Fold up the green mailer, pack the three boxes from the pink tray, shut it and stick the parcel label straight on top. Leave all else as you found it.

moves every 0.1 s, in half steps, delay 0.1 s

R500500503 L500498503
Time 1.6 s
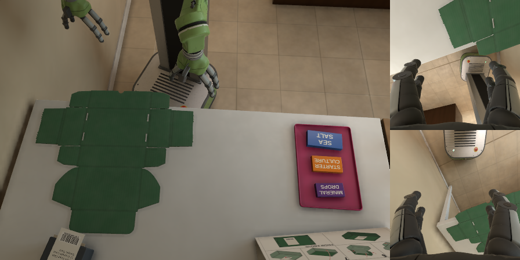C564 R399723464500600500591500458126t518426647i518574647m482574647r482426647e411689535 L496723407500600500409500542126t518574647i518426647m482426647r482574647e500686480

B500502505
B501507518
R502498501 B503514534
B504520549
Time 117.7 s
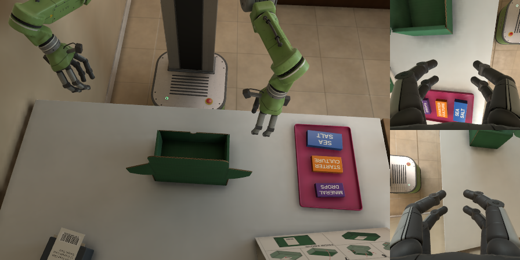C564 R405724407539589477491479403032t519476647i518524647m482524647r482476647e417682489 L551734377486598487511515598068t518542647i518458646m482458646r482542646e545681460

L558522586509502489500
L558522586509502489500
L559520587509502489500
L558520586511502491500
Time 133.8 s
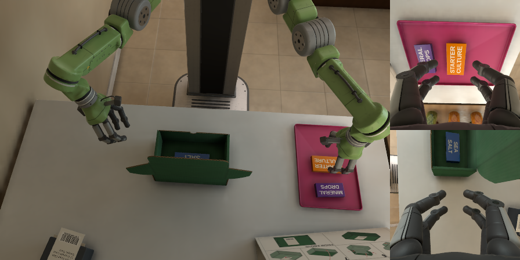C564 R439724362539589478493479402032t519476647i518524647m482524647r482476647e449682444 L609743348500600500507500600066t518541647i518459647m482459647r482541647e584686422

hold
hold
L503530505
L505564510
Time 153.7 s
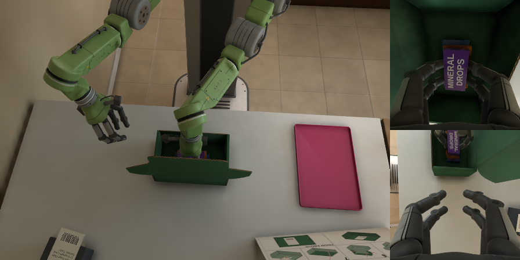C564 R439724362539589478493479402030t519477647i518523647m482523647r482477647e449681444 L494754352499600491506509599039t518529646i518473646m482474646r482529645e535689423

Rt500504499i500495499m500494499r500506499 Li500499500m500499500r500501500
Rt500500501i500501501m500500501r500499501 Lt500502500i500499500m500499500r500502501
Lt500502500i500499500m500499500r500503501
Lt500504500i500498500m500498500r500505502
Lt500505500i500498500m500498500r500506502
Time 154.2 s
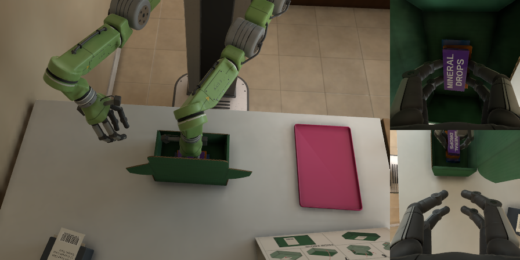C564 R439724362539589478493479402024t519479647i518520646m482520646r482480647e449681444 L494754352499600491507509599044t518530646i518470646m482470646r482529644e535689423

Rm500501500r500499500 L503514505r500506502
Lt500503500r500507502
Lt500500501r500508503
Lt500498500r500509503
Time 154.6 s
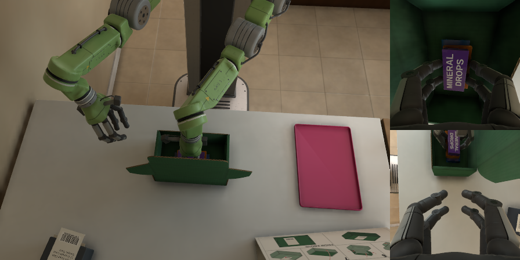C564 R439724362539589478493479402026t519479647i518521647m482521647r482479647e449681444 L494754352499600491507509599050t518535646i518469646m482468646r482529644e535689423

L503506505r500510503
L506466508r500511504
R501496498 L513420509500500503500t500499500r500510503
R497486482501494496500 L544404504499502513500i500498500m500498500r500499500
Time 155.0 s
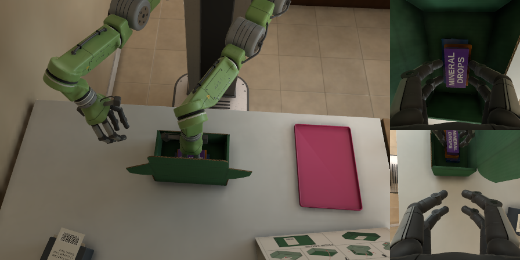C564 R438724362539589478493479402026t519479647i518521647m482521647r482479647e449681444 L494749353499600491507509599049t518533646i518469646m482468646r482538647e535689424

R493474462501490493500 L579420501501502523500t500501501i500497500r500495499
R493468451502488491500 L604442493502502528500m500498500
R494470449502488491500 L614456488502504531500
R492472448501490493500 L618462490503504532500
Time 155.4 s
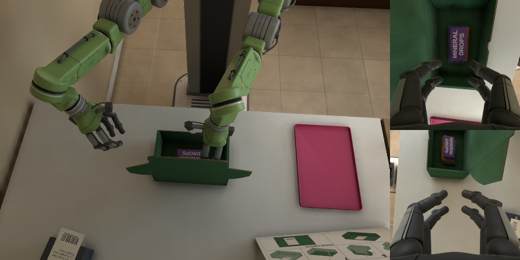C564 R437719354546587483499481402026t519479647i518521647m482521647r482479647e444675435 L510733352482598491507510599052t518534647i518466646m482467646r482535646e547687428

R491474450501490493500 L617460491505504534500
R497476449502492494500 L616458493503504532500
R502480446500494497500 L614458488503504532500
R511486445498496499500 L600460468502504528500
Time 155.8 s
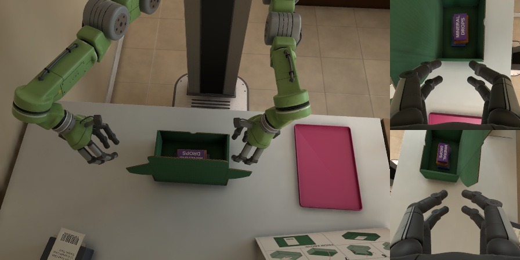C564 R435714342552585489506484401026t519479647i518521647m482521647r482479647e438665421 L534725349459591494507510599052t518534647i518466646m482466646r482535646e562686429

R517492448 L577458443501502523500
R513496461 L541460417502500513500
R508500475 L511466406
R506500484 L497474428
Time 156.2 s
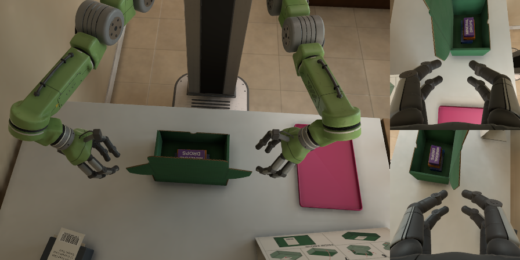C564 R438713332552584490507483402026t519479647i518521647m482521647r482479647e436658410 L547716334446584497507509599052t518534647i518466646m482466646r482535646e572676416

R505498491 L495484463
R503496500 L497492492
hold
L502498504
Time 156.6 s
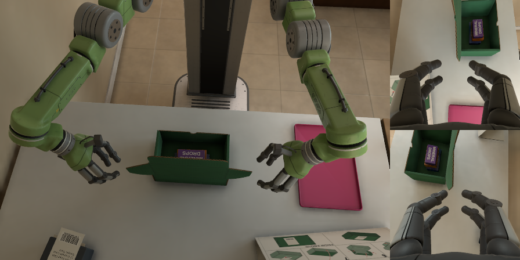C564 R438713329552584489507483402026t519479647i518521647m482521647r482479647e436657408 L546714326446584496507509599052t518534647i518466646m482466646r482535646e573669406

hold
L500500500
hold
hold
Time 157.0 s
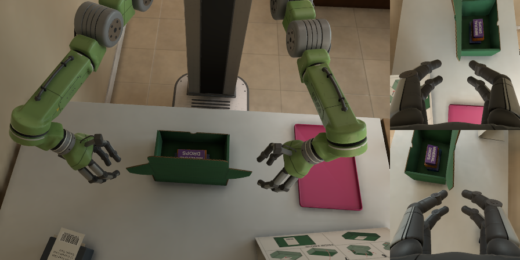C564 R438713329552585489507483402026t519479647i518521647m482521647r482479647e436657408 L546714326446584496507509599052t518534647i518466646m482466646r482535646e573669406

hold
L499498507
hold
hold
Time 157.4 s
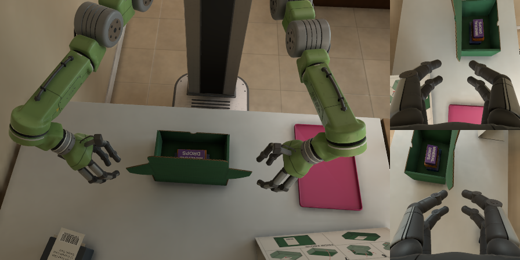C564 R438713329552585489507483402026t519479647i518521647m482521647r482479647e436657408 L546714326446584496507509599052t518534647i518466646m482466646r482535646e573669406

L500498503
hold
R509502505t500502500i500499500m500499500r500502500 L496500505t500494500i500505500m500505500r500495500
R519508506t500507497i500491497m500491497r500509497 L486506507t500489500i500511500m500511500r500489500
R525512508t500503500i500498500m500498500r500503500 L478510507t500488500i500512500m500511500r500488500
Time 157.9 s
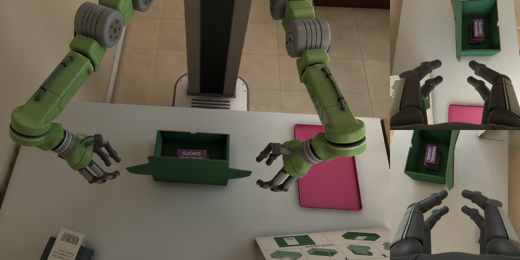C564 R439713329552585489507483402025t519479647i518521647m482521647r482479647e436658408 L545714326446584496507509599051t518533647i518466646m482467646r482534646e572669406

R527512508t500505498i500494498m500495498r500506498 L475510507502498501500t500488500i500512500m500511500r500488500
R527514508t500509497i500488496m500488496r500513496 L476510506t500495500i500505500m500504500r500495500
R527514508t500501500i500499500m500499500r500502500 L478514507t500496500i500505500m500504500r500495500
R527514508t500496502i500504502m500503502r500496502 L478514507t500498499i500503499
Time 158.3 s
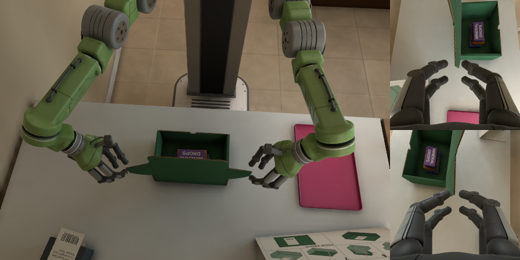C564 R444717330552585489507483402011t519486645i518513645m482514644r482487645e440661410 L540716327446584496506508599023t518519647i518479647m482479646r482521647e570671407

R526516510 L478514507t500492498i500511497m500511497r500489497
R522512509 L482510505t500499500i500502500m500503500r500498500
Lt500495499i500506498m500506498r500493498
Lt500503501i500496502m500497502r500503502
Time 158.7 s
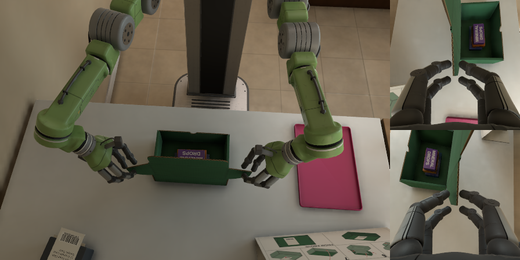C564 R449720331552585489507483402018t519483647i518517646m482516646r482484646e443665411 L536720328446584496506508599011t518514645i518486645m482486645r482514645e568673408

Lt500503501i500497501r500503501
hold
hold
hold
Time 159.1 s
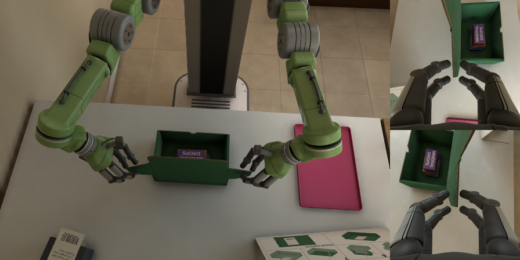C564 R449720331552585489507483402018t519483647i518517646m482517646r482483647e443665411 L535720328446584496506508599018t518517647i518483646m482483647r482517646e568673408

L503498503
hold
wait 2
Rt500505500i500496500m500496500r500505500 Lt500495500i500504500m500505500r500495500
hold
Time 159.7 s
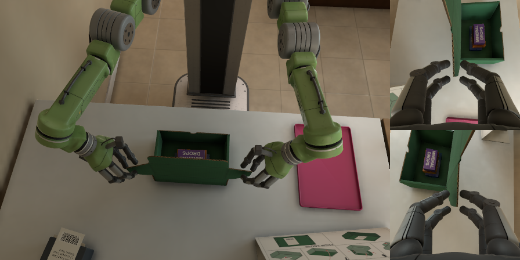C564 R449720331552585489507483402018t519483647i518517646m482517646r482483647e443665411 L536720328446584496506508599018t518517647i518483646m482483647r482517647e568673408

Rt500506500i500495500m500496500r500505500 Lt500494500i500504500m500506500r500495500
Rt500506500i500495500m500496500r500505500 Lt500495500i500504500m500506500r500495500
Rt500505500i500495500m500496500r500505500 Lt500495500i500504500m500506500r500495500
Rt499505500i500495500m500496500r500505500 Lt500495500i500504500m500506500r500495500
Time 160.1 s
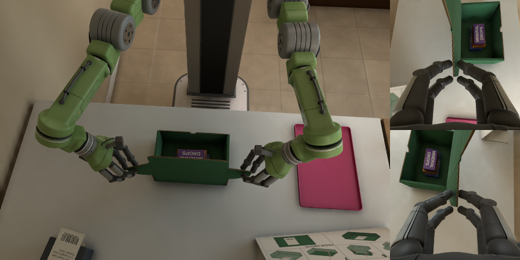C564 R449720331552585489507483402005t519490647i518511647m482512646r482489647e443665411 L536720328446584496506508599006t518510647i518488646m482490647r482511647e568673408

Rt499505500i500495500m500495500r500505500 Lt500495500i500504500m500505500r500495500
Rt500501500i500499500m500495500r500504500 Lt500498500i500504500r500495500
Ri500500499m500495500r500501499 Lt500495497i500507497m500507496r500493497
Rt500507497i500490496m500493497r500508496 Lt500486492i500520489m500520488r500481489
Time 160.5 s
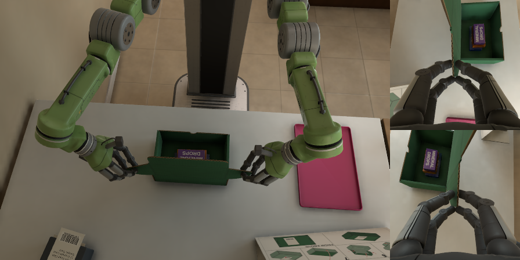C564 R449720331552585489507483402001t518493647i518510648m482507647r482493647e443665411 L536720328446584496506508599001t518507647i518490647m482494648r482507647e568673408

Rt500516492i500477488m500481489r500521488 Lt500478487i500530481m500531479r500470480
Rt500524486i500466480m500471480r500532479 Lt500477486i500533479m500533477r500468478
Rt500524485i500465477m500470479r500534477 L502498504m500532478
Ri500465477
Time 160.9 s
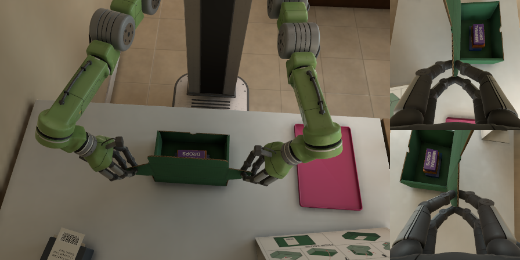C564 R449720331552585489507483402000t519496646i518509647m482504645r482494646e443665411 L535720328446584496506508599000t518505646i518492646m482496645r482506646e568673408

Rr500533478
hold
R502498513504508498500 L501498511503494500500
R504498525511522496500e503526518 L500498527510482501500
R505498537517530496500e504544525 L498500538516472500500
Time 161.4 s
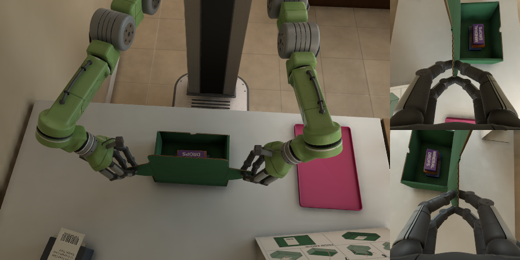C564 R450720331552585489504484401000t519496646i518509646m482504645r482495646e443666412 L536720328446584496504508600000t518504646i518492646m482496645r482506645e568674409

R507498541520532496500 L497500543517470502500
R507500541521532494500e504530525 L496502541519470503500
R508500539519532493500 L494504537519470503500
R511500536519534493500 L492506533519470503500
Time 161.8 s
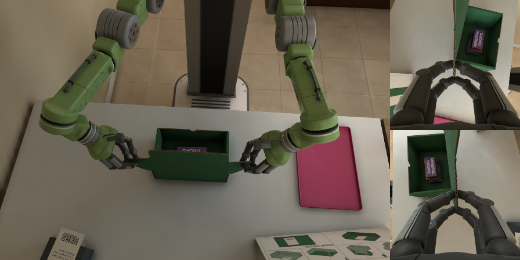C564 R450720339552585488481498402000t518496646i518508646m482505645r482495646e444674419 L535720336447584494483496598000t518505646i518492645m482496646r482505645e567676417

R513502533521534494500 L489508530519470503500
R515504532521532494500 L488508529519472503500
R516506530519532493500i500467479 L488510529519472503500i500530481
R517508529519532493500 L486512528519470503500
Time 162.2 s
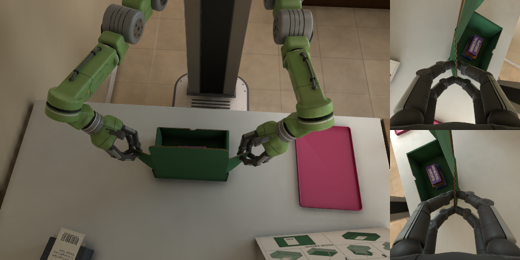C564 R452720346552584486457512410000t518495646i518507645m482505645r482496646e447676426 L534720342446584492462484591000t518506646i518494645m482496646r482505645e567677424

R519508527521532494500 L486512528519470503500i500528482
R520510528521534494500i500469481 L486514528521470503500e494516522
R520510528521534494500 L486514528521470503500e494520519
R520512526521532494500 L486514525521472503500t500475485i500527484e494518516
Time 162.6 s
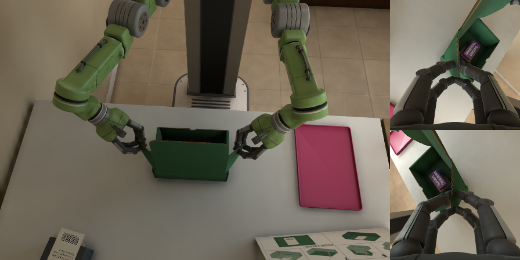C564 R455720351552584484437525426000t518494647i518506645m482506645r482496645e450677433 L531720348446584490443472577000t518507647i518495644m482495646r482505645e566679430

R523510523522532493500 L483512520521472503500e492514512
R523510520522532493500 L481512515521472503500e493516508
R524510515522532493500 L480512514520472504500e492516506
R525510514524530491500 L478512513522472506500e493516505
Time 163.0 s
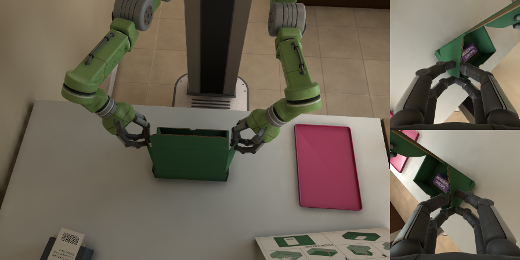C564 R459721356552584482423536448000t518493647i518507645m482506645r482496645e453678439 L529721352447584489429462559000t518508647i518494644m482496646r482505645e565683434

R526510512524530491500t500527483i500470482 L478512513523470504500t501473484i500527485e493516502
R529514515522530493500 L474514514522472506500e493516508
R535518520521532492500e509500508 L470520519519472506500e491518516
R533530526514524491500t501527484i500468481e508502509 L473532527513478506500t501473484i500529483e493532526
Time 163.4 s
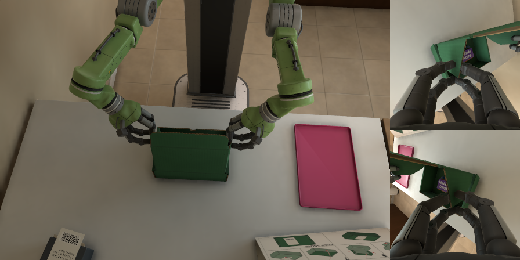C564 R463721358551584480415546474000t517492648i518507644m482506645r482496645e455678443 L525721354447584487419454536000t517509647i518494643m482496646r482505645e564686437

R522546535502510494500 L482546535502492504500e498544541
R514558539491500498500 L491558537493502505500
R511558533489496498500 L495560533490504505500
R507560528490496496500 L497562527490504505500
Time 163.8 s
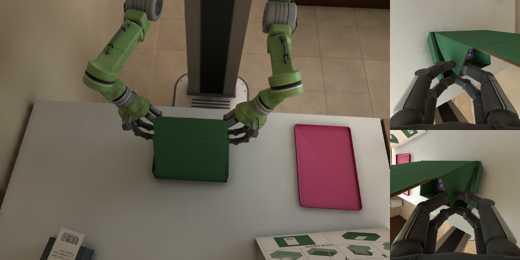C564 R467728365550583474413547485000t518491648i518507644m482506645r482496645e459684454 L522728361447583481416453527000t518509648i518494643m482496646r482505645e563694447

R506562524489496498500 L499564523489504504500
R503550518491496498500 L500552518492502503500
R502526510495496496500
L500512506
